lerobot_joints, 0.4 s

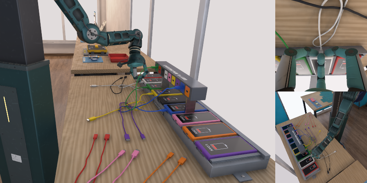R joints 40 27 66 -30 -110 -40, 383 -341 49, 13 -23 -96, 99 -1 14, 13, tips 0 -19 138, 17 10 138, 6 -3 126. Torso joints 780. Base. Camera -693 -624 412, 90 25 -36, 28 -96 4
{"j1.pos": 40.1, "j2.pos": 26.5, "j3.pos": 66.2, "j4.pos": -30.3, "j5.pos": -109.7, "j6.pos": -40.1, "grip.pos": 9, "thumb_x.pos": 0.0, "thumb_y.pos": -18.5, "thumb_z.pos": 137.9, "index_x.pos": 17.0, "index_y.pos": 9.8, "index_z.pos": 137.9, "middle_x.pos": 5.6, "middle_y.pos": -3.2, "middle_z.pos": 126.0, "t1.pos": 779.6, "forward.pos": 0.0, "left.pos": 0.0, "turn_left.pos": 0.0}

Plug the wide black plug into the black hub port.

{"j1.pos": 31.4, "j2.pos": 8.1, "j3.pos": 99.9, "j4.pos": -36.3, "j5.pos": -111.0, "j6.pos": -40.2, "grip.pos": 19, "thumb_x.pos": 0.0, "thumb_y.pos": -22.5, "thumb_z.pos": 136.9, "index_x.pos": 19.1, "index_y.pos": 11.2, "index_z.pos": 136.1, "middle_x.pos": -18.9, "middle_y.pos": 10.7, "middle_z.pos": 135.6, "t1.pos": 779.6, "forward.pos": 0.0, "left.pos": 0.0, "turn_left.pos": 0.0}
